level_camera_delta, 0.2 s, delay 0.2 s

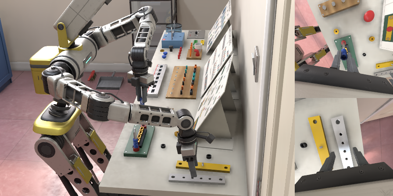R 123 933 1268, 16 99 -2, -16 0 -99, 56. L -67 823 1636, 0 100 0, 77 0 -64, 19. Base. Camera 986, -2 45 89, 100 5 0

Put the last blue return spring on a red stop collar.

L500518501500500500481 B500500500
